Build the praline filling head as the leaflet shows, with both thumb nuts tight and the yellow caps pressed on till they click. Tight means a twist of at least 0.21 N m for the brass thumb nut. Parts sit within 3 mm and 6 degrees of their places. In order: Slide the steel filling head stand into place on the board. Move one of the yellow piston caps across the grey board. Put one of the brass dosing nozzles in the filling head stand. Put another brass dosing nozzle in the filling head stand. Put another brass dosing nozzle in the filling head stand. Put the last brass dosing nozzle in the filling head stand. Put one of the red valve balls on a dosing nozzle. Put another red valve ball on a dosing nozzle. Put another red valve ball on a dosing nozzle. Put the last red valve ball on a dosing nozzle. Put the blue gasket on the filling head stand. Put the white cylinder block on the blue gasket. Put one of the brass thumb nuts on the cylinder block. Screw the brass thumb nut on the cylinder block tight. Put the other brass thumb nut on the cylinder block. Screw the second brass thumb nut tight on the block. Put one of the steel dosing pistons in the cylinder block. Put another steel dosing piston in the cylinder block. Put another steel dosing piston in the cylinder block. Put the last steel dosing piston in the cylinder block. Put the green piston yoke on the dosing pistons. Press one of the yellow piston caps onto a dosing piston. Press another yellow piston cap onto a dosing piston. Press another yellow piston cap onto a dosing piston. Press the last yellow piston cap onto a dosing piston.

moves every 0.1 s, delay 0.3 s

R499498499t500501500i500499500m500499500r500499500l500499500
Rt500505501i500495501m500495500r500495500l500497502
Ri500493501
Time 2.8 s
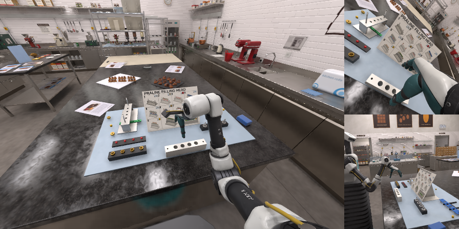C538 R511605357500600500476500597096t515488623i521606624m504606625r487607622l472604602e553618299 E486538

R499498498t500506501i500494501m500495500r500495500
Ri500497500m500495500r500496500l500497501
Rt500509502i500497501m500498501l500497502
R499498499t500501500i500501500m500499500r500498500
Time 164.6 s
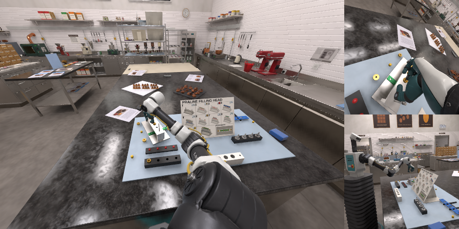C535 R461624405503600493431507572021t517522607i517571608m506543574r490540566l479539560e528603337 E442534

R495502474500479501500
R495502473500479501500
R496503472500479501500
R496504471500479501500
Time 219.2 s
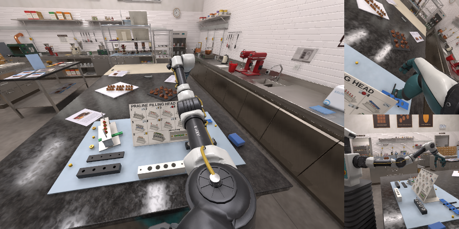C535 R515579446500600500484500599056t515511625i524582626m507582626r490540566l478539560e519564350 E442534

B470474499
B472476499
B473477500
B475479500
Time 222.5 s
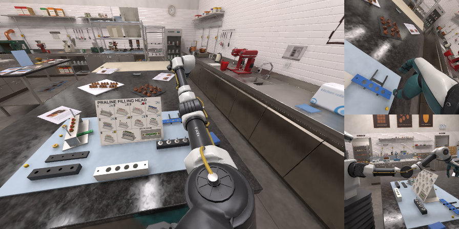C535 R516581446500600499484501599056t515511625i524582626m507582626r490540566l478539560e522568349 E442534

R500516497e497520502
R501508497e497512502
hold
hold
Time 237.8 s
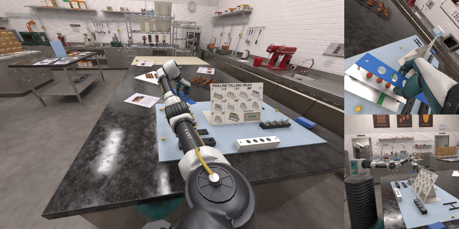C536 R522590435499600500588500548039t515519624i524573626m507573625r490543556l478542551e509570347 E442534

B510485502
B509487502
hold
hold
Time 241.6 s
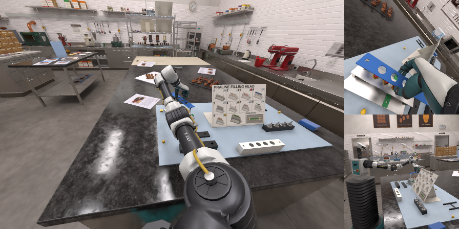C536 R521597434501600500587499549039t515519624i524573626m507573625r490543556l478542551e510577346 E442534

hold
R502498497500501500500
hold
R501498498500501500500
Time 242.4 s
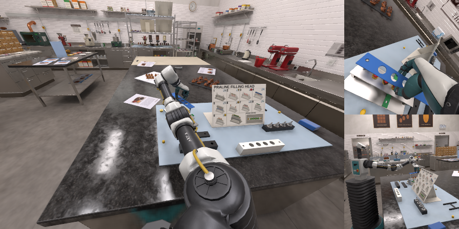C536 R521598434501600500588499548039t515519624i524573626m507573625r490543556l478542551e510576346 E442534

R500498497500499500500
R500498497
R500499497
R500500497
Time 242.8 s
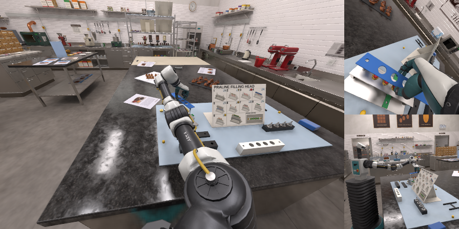C536 R521598435502600499588498548039t515519624i524573626m507573625r490543556l478542551e509576346 E442534

hold
hold
R501499497500499500500
R501500497
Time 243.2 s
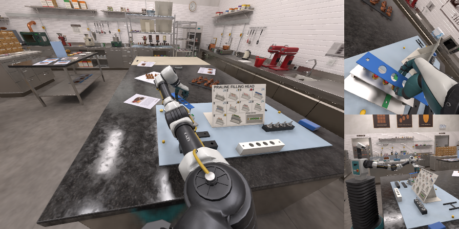C536 R521598435502600499587498549039t515519624i523573626m507573625r490543556l478542551e509576346 E442534

R500500497
R499499497501501501500
hold
R500498496
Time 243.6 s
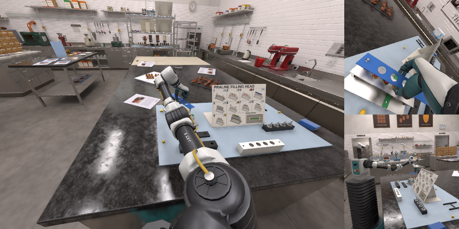C536 R521599434502600499587498549039t515519624i523573626m507573625r490543556l478542551e510577346 E442534

R501498497501500500500
hold
R502498498501499500500t500518496
R502498498500498500500
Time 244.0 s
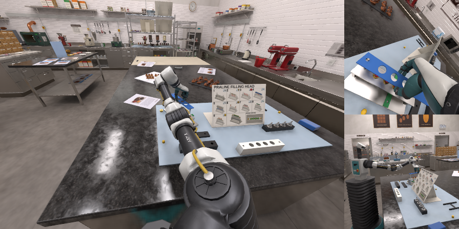C536 R520599434502600500587499548039t516519624i523573626m507573625r490543556l478542551e510577346 E442534

R503498498500498500500
R502498498500498501500
R502498498
R501499498501499500500
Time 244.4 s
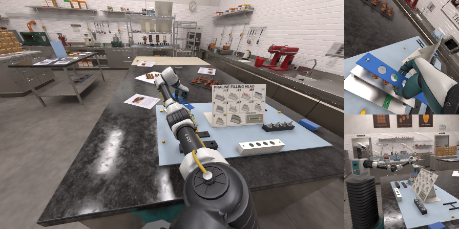C536 R521599434502600500587498550039t515519624i523573626m507573625r490543556l478542551e512579346 E442534

hold
R500498498501500500500
R499498498500501501500
R499498497501502501500
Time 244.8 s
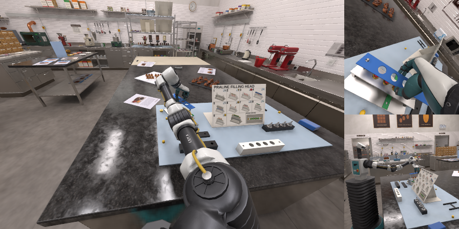C536 R521600435501600501586498551039t515519624i523573626m507573625r490543556l478542551e513580346 E442534

R499499496
R500500496502500500500
hold
hold
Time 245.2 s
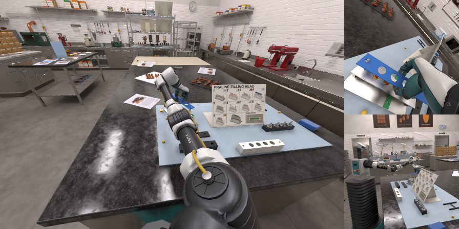C536 R521600435501600502587499550039t515519624i523573626m507573625r490543556l478542551e513580346 E442534

R501497498500500501500
hold
hold
R501495497
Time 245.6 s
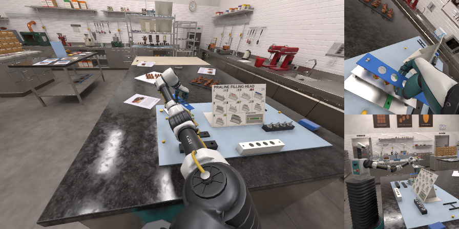C536 R521600434500600503587498550039t515519624i523573626m507573625r490543556l478542551e514581345 E442534

R501493497
R500494498501501500500
R499497498501502500500
R498499497
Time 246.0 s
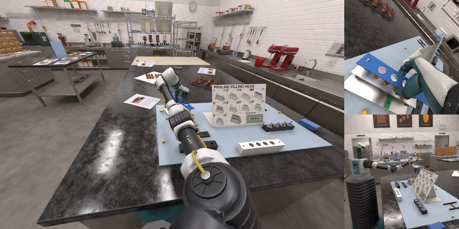C536 R521599434500600503587499550039t515519624i523573626m507573625r490543556l478542551e514580346 E442534

R499499496501501501500
R500499496
R501499496500499500500
R502498497500498500500
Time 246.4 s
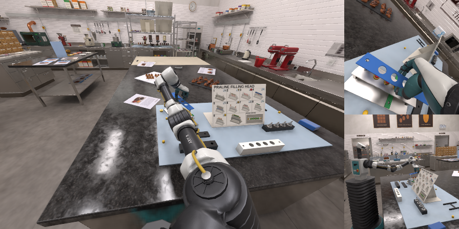C536 R520599434500600504588498548039t515519624i523573626m507573625r490543556l478542551e513580346 E442534

R503498498500498500500
R504497499500498500500
R503498499500498500500
R502498499501498500500
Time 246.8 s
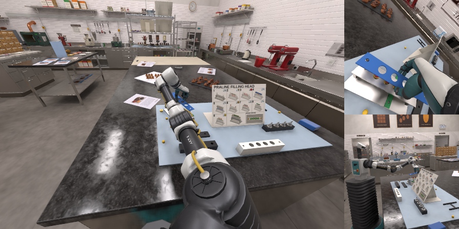C536 R521599434499600504587499549039t515519624i523573626m507573625r490543556l478542551e515582345 E442534

R501498499i500490497m499493498
R500498499
R499498499
R498498499500501500500
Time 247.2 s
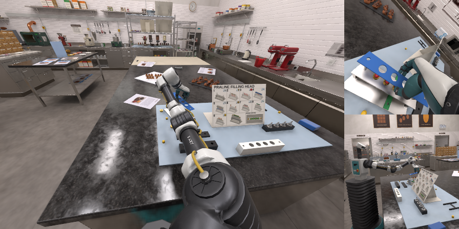C536 R522599435499600505586498551039t516519624i523573626m506572625r490543556l478542551e516582345 E442534

R498498498
R498498497501502501500
R499498496501502500500
R500498496500502500500
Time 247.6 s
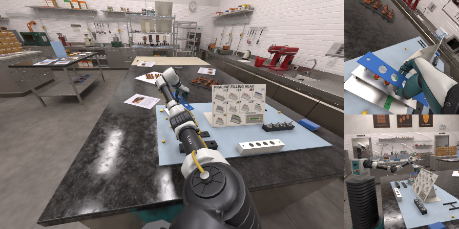C536 R521599435499600504587498550039t515518624i524572625m506572625r490543556l478542551e515581346 E442534

hold
hold
R501498497
R502498498501499500500
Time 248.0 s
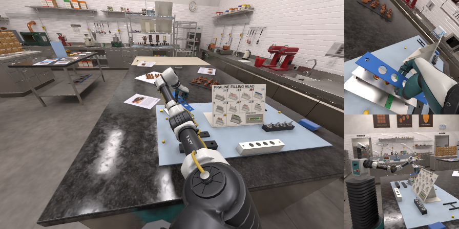C536 R520599434499600505588498548039t514519624i524572625m506573625r490543556l478542551e514581345 E442534

R503498498501498500500
R503498499500497500500
R502498499500497500500
R502498499
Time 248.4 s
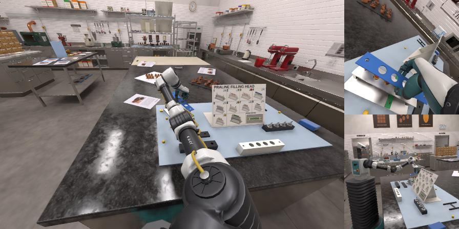C536 R521599434499600505587498549039t514519624i524572625m506573625r490543556l478542551e515582345 E442534

hold
R501498498
hold
R499498497500501501500
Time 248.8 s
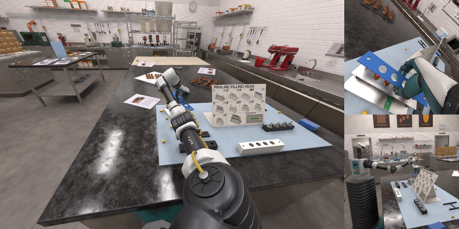C536 R521599435499600505586498551039t516518624i524572625m506572625r490543556l478542551e517582345 E442534

R499498497
R499499497501501501500
R500500497502500501500
hold
R501498498501500500500
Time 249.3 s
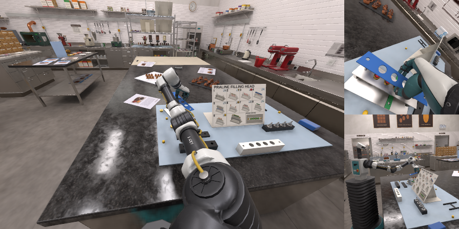C536 R521599434498600505587499550039t515518624i524572625m506572625r490543556l478542551e516582345 E442534

hold
hold
hold
R501498498499500499500
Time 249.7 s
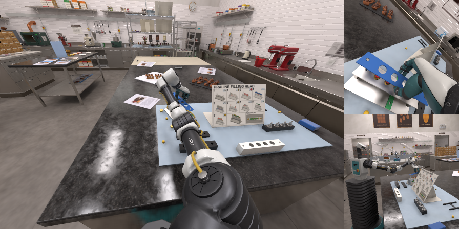C536 R521600434498600507587499550039t515518624i524572625m506572625r490543556l478542551e518583345 E442534

R501498498498500499500
R501498498498500499500
hold
R501498498499500499500
R501498498
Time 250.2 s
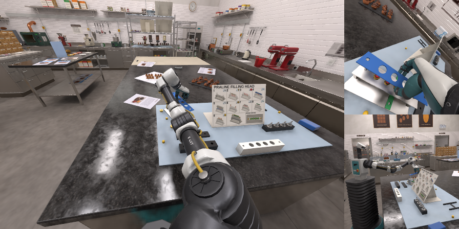C536 R521600434499600505587499550039t515518624i524572625m506572625r490543556l478542551e516582345 E442534

R500498498499500500500
R500499498499500500500
R500499498499500499500
R500499498499500499500
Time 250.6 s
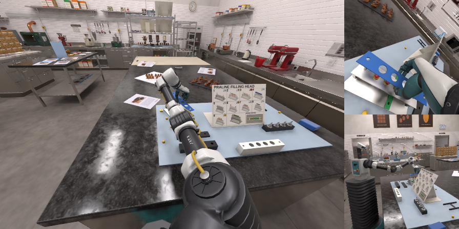C536 R521600434500600504587499549039t515518624i524572625m506572625r490543556l478542551e515581345 E442534

R501499498499500499500
hold
hold
hold
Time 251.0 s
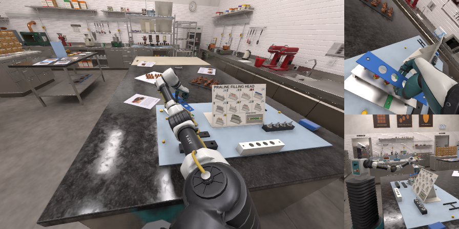C536 R521601434500600502587499549039t515518624i524572625m506572625r490543556l478542551e513580346 E442534

R500500498498500499500
R500501498497499498500
R499502498
R499501497499500499500
R499500497
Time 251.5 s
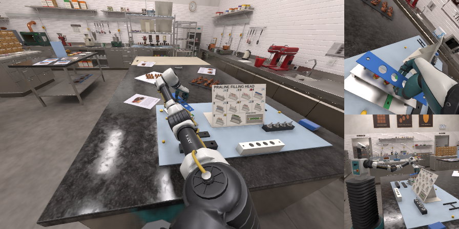C536 R521601435501600500587499549039t515518624i524572625m506572625r490543556l478542551e511578346 E442534

hold
R500499496
R501499496
R502499497
